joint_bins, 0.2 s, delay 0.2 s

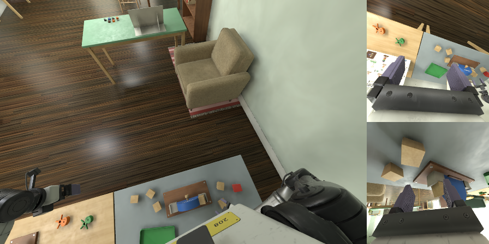R joints -8 43 -102 100 -53 -57 -87, -35 -170 111, 40 28 -87, -57 82 0, 64. L joints -12 68 3 123 67 -94 29, 341 450 437, 0 0 -100, 0 -100 0, 94. Torso joints 643. Base. Camera 215 -23 1009, 38 -16 -91, -39 -92 0

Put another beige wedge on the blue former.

115 123 139 118 129 117 160 175 128 128 128 128 128 128 128 255 128 128 128 128
